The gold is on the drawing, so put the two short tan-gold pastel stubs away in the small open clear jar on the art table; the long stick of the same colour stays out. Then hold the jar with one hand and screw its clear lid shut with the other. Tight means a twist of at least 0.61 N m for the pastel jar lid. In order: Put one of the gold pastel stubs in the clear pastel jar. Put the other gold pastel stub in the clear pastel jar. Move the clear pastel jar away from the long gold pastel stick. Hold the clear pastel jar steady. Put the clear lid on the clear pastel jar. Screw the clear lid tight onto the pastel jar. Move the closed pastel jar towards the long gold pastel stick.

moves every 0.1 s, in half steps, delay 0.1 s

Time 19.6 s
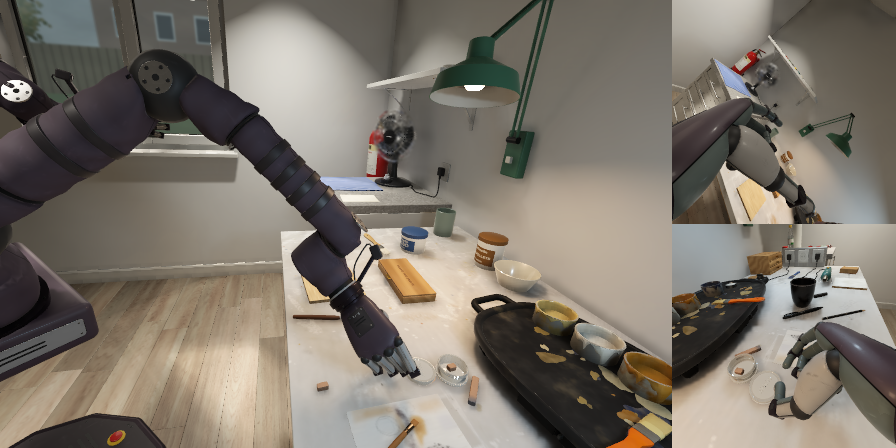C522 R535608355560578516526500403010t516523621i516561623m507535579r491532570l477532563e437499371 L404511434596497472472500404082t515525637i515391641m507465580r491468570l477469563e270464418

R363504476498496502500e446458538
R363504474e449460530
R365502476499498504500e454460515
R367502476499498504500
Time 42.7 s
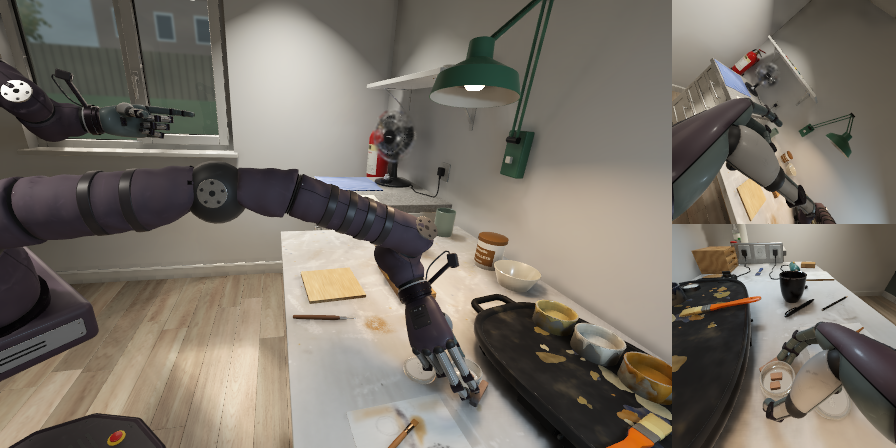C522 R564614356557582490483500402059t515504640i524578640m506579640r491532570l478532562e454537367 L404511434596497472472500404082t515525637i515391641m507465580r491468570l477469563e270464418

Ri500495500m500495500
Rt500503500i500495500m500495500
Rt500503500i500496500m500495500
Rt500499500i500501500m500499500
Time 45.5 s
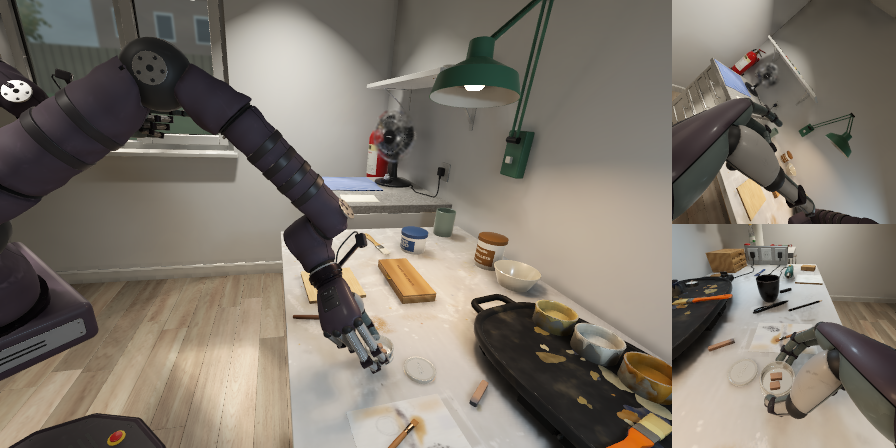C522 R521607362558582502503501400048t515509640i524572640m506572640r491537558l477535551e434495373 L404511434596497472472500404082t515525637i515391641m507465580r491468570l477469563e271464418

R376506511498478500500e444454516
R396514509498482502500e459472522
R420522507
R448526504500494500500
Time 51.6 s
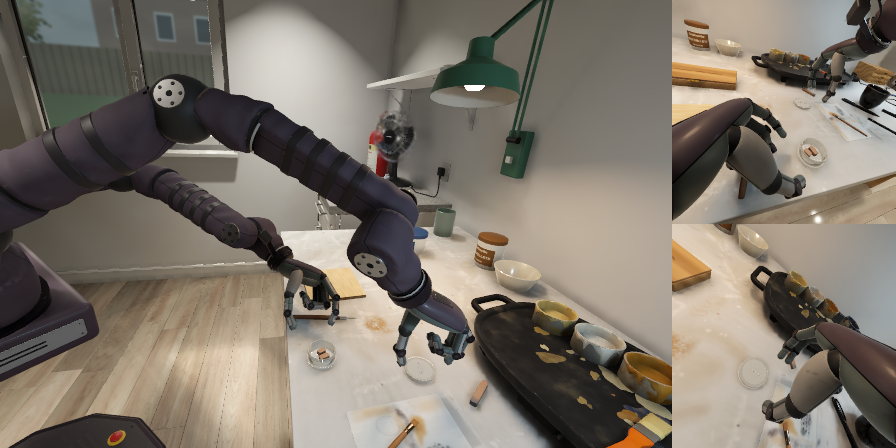C522 R543603352500600500598500519067t515501640i524582641m506583641r491532570l478532562e442506371 L492608380517564425403500478041t515497639i515418640m507465580r491468570l478468563e370545434

L515506459
L522510445
L524514443
L520520445
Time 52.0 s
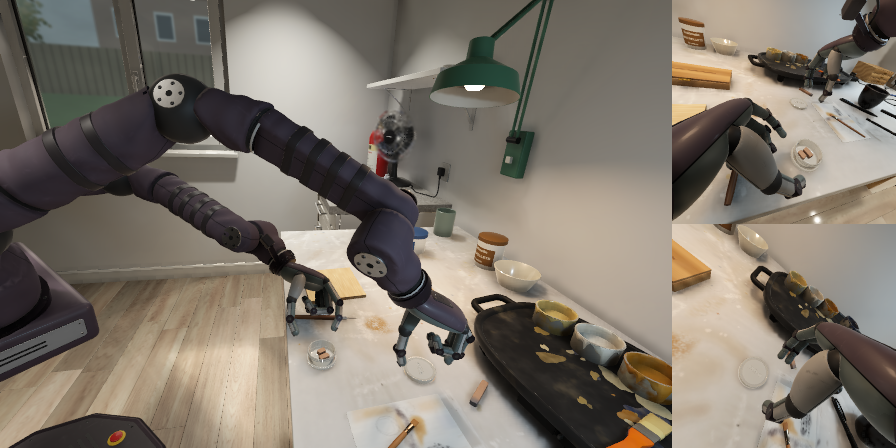C522 R543603351500600500598500519067t515501640i524582641m506583641r491532570l478532562e442506371 L495609375517564425402500478041t515497639i515418640m507465580r491468570l478468563e372547429

L514524457
L508526466
L504522475
L499516482
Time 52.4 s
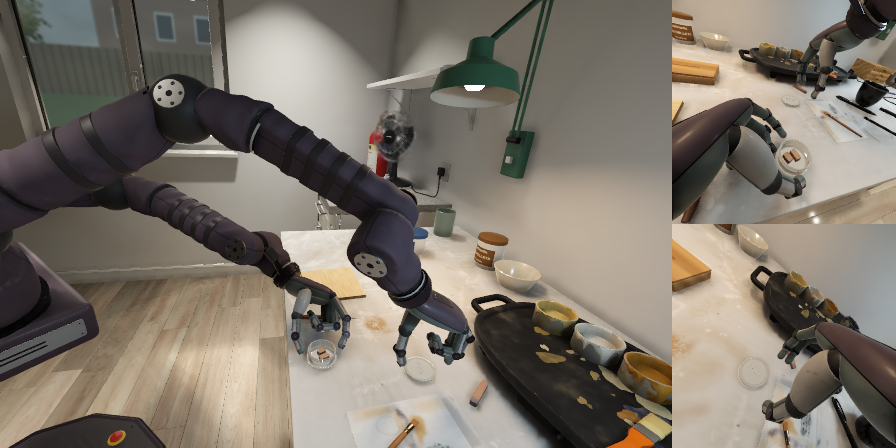C522 R543603352500600500598500519067t515501640i524582641m506583641r491532570l478532562e442506371 L498613367517564425402500478041t515497639i515418640m507465580r491468570l478468563e374553420

L498508490
hold
hold
hold
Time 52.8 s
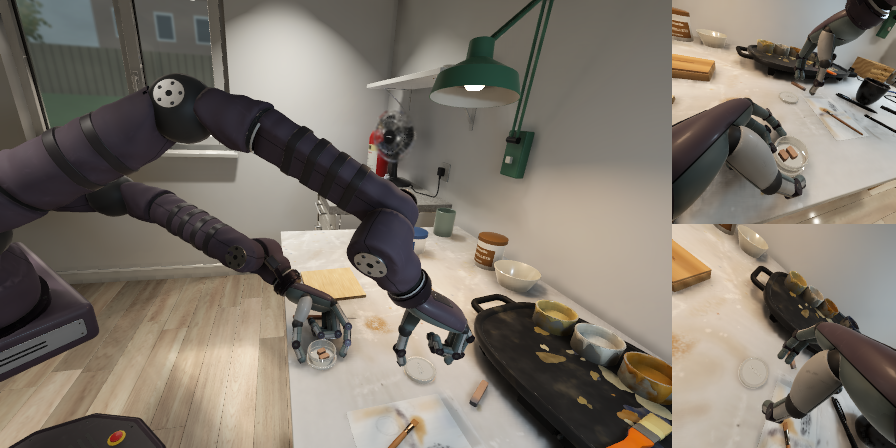C522 R543603352500600500598500519067t515501640i524582641m506583641r491532570l478532562e442506371 L499615365517564425403500478041t515498639i515418640m507465580r491468570l478468563e375555417

hold
Lt500496500i500505500
hold
hold
Lt499498500i500504500
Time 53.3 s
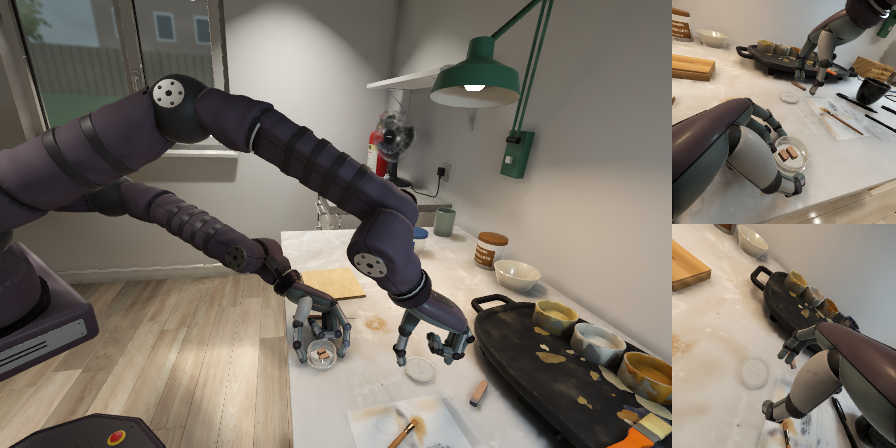C522 R543603352500600500598500519067t515501640i524582641m506583641r491532570l478532562e442506371 L499615365517564425403500477036t516495639i515422640m507465580r491468570l478468562e375555417

Li500504500
Li500504500
Lt499497500i500504500
Lt499496500i500504500
Lt499499500i500501500
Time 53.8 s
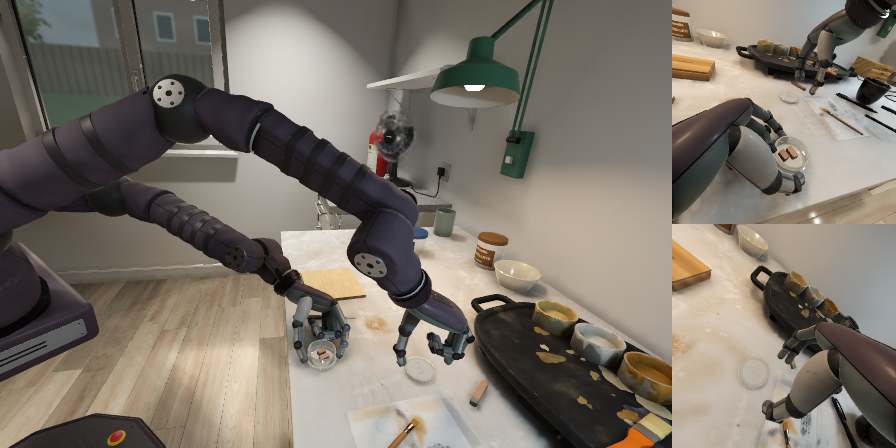C522 R543603352500600500598500519067t515501640i524582641m506583641r491532570l478532562e442506371 L499615365517564425403500478032t516493640i515427640m507465580r491468570l478468563e375555417

Lt499493500i500507499m500500498r500500499l500500499
Lt500486499i501514497m500500496r500500496l500500497
Lt500481498i501518495
Lm500500496r500499496l500499497
Lt500480498i501519495m500500496r500499496l500499497
Lm500500496l500499497
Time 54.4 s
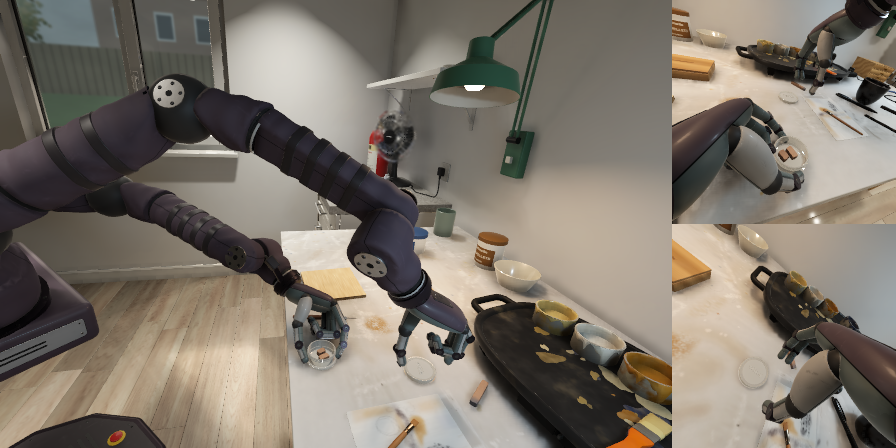C522 R543603352500600500598500519067t515501640i524582641m506583641r491532570l478532562e442506371 L499615365517564425403500478030t516492640i515429640m507465576r491467565l478468559e375555417

Lm500500496r500499497l500499497
Lm500500496r500499497l500499497
hold
R498498500 Lm500499497r500499497l500499497
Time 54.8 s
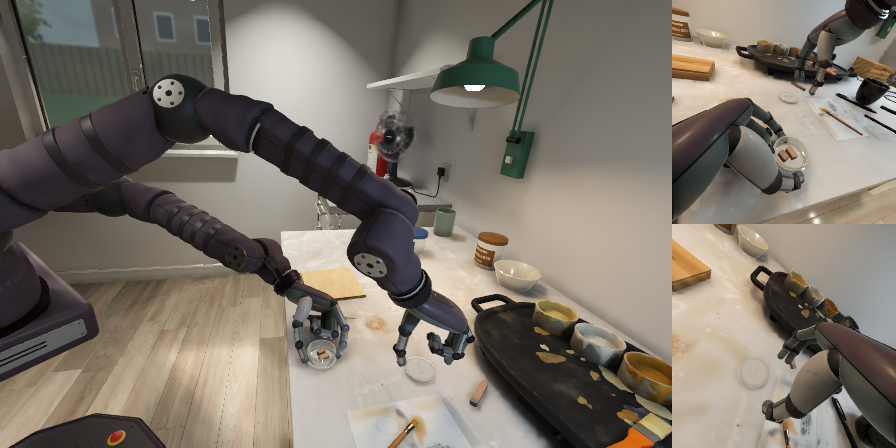C522 R543603352500600500598500519067t515501640i524582641m506583641r491532570l478532562e442506371 L499615365517564425403500478030t516491640i515429640m507465570r491466561l478466555e375555417

R499502504
R500508510
R504516522 Lt500480497m500498498r500499499l499499499
R505524530
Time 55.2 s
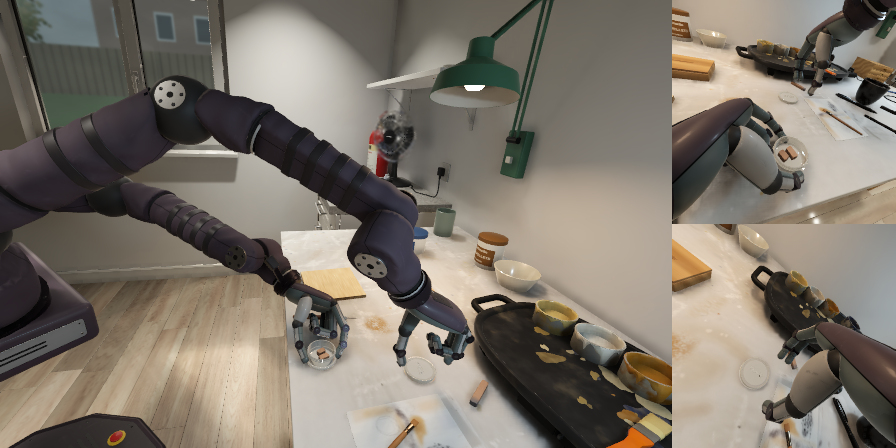C522 R543603352500600500598500519067t515501640i524582641m506583641r491532570l478532562e442507371 L499615365517564425403500478030t516491640i515429640m507464567r491465558l478465552e375555417

R508530533
R506532531
R504532524
R501530514
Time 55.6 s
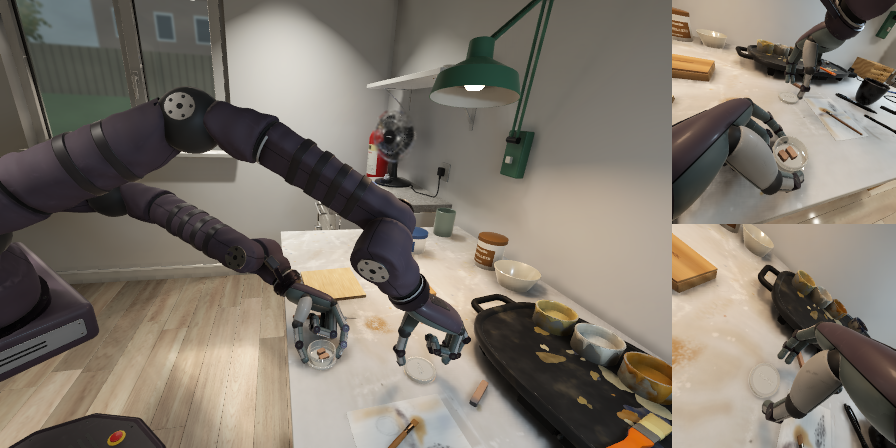C522 R545609357500600500598500519067t515501640i524582641m506583641r491532570l478532562e443510373 L499615365517564425403500478031t516491640i515429640m507462566r491464558l477464552e375555417

R499526506
R498524502
R498518500
R498512500
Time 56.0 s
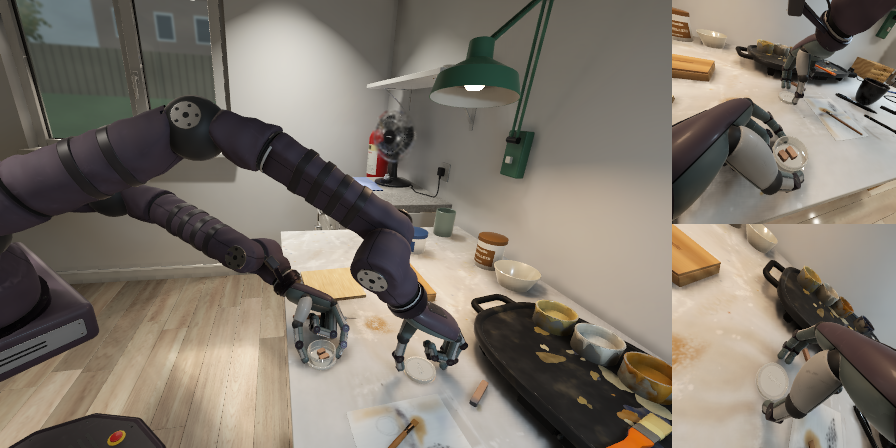C522 R545613359500600500598500519067t515501640i524582641m506583641r491532570l478532562e445513374 L499615365517564425403500478031t516491640i515429640m507462566r491464558l477464552e375555417

hold
hold
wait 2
R498500498
hold
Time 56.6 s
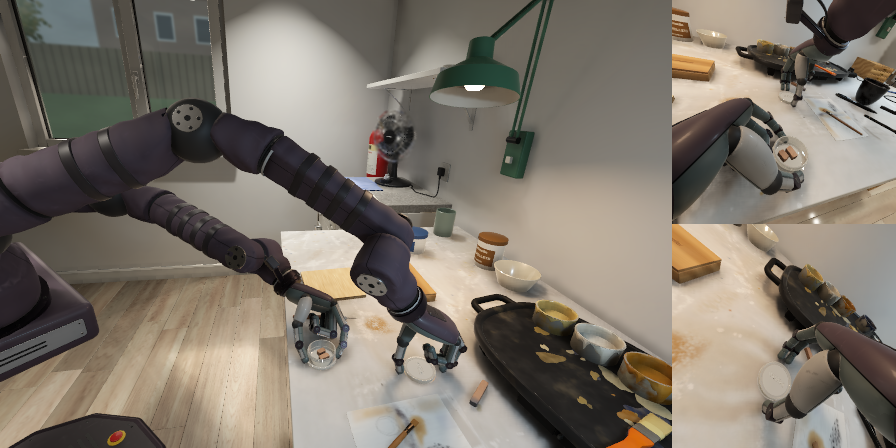C522 R545615359500600500598500519067t515501640i524582641m506583641r491532570l478532562e445514374 L499615365517564425403500478031t516491640i515429640m507462566r491464558l477464552e375555417

R498502500
R498502500
R496502501t500505500i500495500m500495500
hold
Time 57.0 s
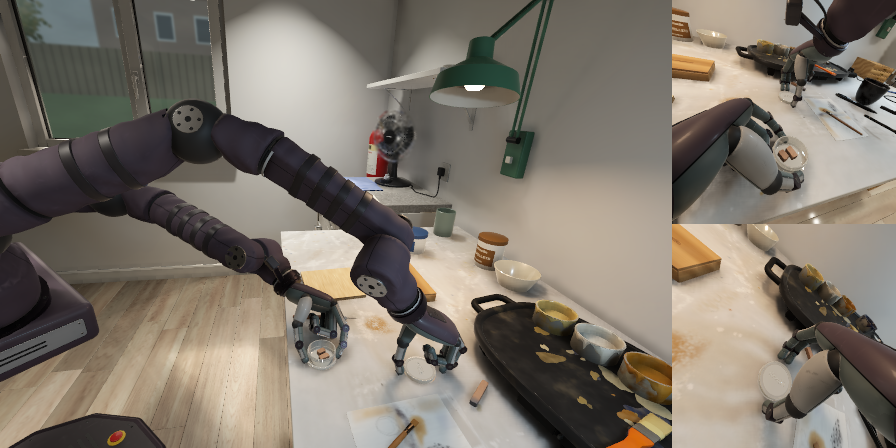C522 R545615359500600500598500519066t515501640i524582640m506582640r491532570l478532562e445515374 L499615365517564425403500478031t516491640i515429640m507462566r491464558l477464552e375555417

R496502499t500505500i500495500m500495500
Ri500495500m500495500
Rt500503500i500495500m500495500
Rt500498500i500495500m500495500
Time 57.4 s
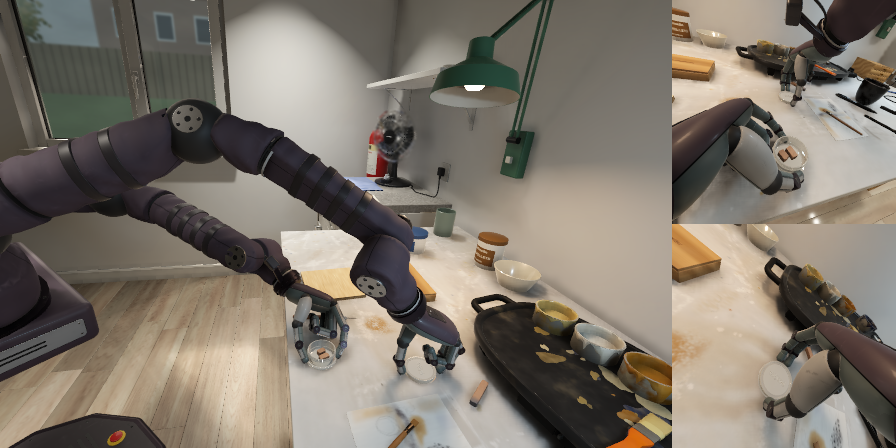C522 R545615359500600500598500519057t515505640i524577641m506576641r491532570l478532562e445514374 L499615365517564425403500478031t516491640i515429640m507462566r491464558l477464552e375555417

Ri500495500m500501500
Ri500495500m500501500
Rt500501500i499500500m500499500
Rt500505500i499499499m500496499r500500499l500500499
R496504499r500501497l500501497
